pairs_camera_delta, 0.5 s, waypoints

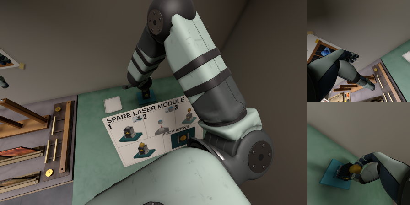R -47 -81 709, 0 51 86, 10 -86 50, 23, tips 12 23 104, 20 58 105, 5 59 105, -8 35 47. L -412 -84 346, 0 50 87, 48 76 -43, 81, tips 13 10 103, 18 -89 104, 3 -89 105, -11 -90 102. Base. Head -29 60. Camera 685, 0 -49 -87

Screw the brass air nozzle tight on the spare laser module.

R: position x=+0 y=+1 z=+0 rotation rx=+0.5 ry=+24.4 rz=+40.8 grip=-16 thumb thumb_x=+4 thumb_y=+17 thumb_z=-5 index index_x=-1 index_y=-8 index_z=-1 middle middle_x=+0 middle_y=-8 middle_z=-3 ring ring_x=+0 ring_y=+0 ring_z=+0 | L: position x=+0 y=+0 z=+0 rotation rx=-0.1 ry=-0.1 rz=+0.1 | base forward=+0 left=+0 turn_left=+0.0
